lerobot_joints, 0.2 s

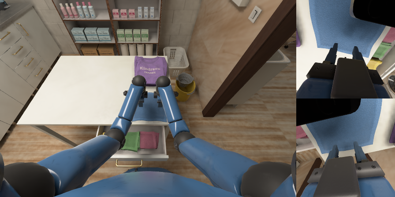R joints -16 24 84 -2 -103 -74, 578 -83 874, 9 -1 -100, 100 -2 9, 51. L joints -19 27 79 -2 -102 -73, 583 48 871, 8 0 -100, -100 2 -8, 49. Torso joints 682. Base. Head 0 55. Camera 102 0 1598, 57 0 -82, 0 -100 0
{"right_j1.pos": -15.6, "right_j2.pos": 24.4, "right_j3.pos": 83.9, "right_j4.pos": -1.8, "right_j5.pos": -103.5, "right_j6.pos": -73.8, "right_grip.pos": 54, "left_j1.pos": -19.0, "left_j2.pos": 27.3, "left_j3.pos": 78.8, "left_j4.pos": -1.5, "left_j5.pos": -102.0, "left_j6.pos": -72.5, "left_grip.pos": 53, "t1.pos": 682.5, "forward.pos": 0.0, "left.pos": 0.0, "turn_left.pos": 0.0, "pan.pos": -0.1, "tilt.pos": 55.0}

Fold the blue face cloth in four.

{"right_j1.pos": -15.2, "right_j2.pos": 26.5, "right_j3.pos": 77.8, "right_j4.pos": -1.0, "right_j5.pos": -102.4, "right_j6.pos": -73.0, "right_grip.pos": 53, "left_j1.pos": -18.5, "left_j2.pos": 29.4, "left_j3.pos": 72.7, "left_j4.pos": -0.6, "left_j5.pos": -100.5, "left_j6.pos": -73.8, "left_grip.pos": 53, "t1.pos": 682.5, "forward.pos": 0.0, "left.pos": 0.0, "turn_left.pos": 0.0, "pan.pos": -0.2, "tilt.pos": 55.0}
